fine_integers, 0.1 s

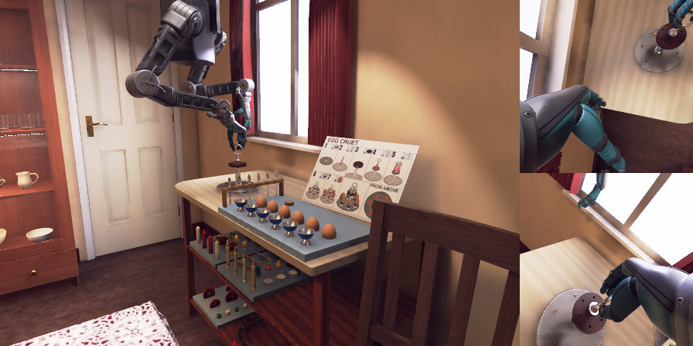R 203 -62 200, -1 1 -100, 63 78 0, 22, tips 12 28 124, 24 63 125, 7 67 126, -10 41 60. L 142 242 284, -70 11 -71, -71 5 70, 96, tips 15 12 123, 21 -106 124, 4 -106 125, -13 -107 122. Base. Camera 530 -1706 436, -13 97 -21, 99 13 -1
20317,-6220,20017,-10432,-29529,-111,2199,1180,2788,12377,2359,6283,12462,714,6692,12553,-1014,4093,6012,14237,24193,28420,17029,-18733,-8089,9600,1509,1201,12308,2109,-10569,12422,400,-10622,12529,-1252,-10686,12156,0,0,0

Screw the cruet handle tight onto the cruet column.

20434,-6314,20017,-10917,-29392,-34,2073,1560,2899,12361,2358,6352,12461,600,6460,12447,-1014,4137,6118,14293,24139,28441,17026,-18738,-8073,9600,1501,1195,12310,2112,-10563,12425,399,-10616,12531,-1257,-10692,12153,-10,5,0
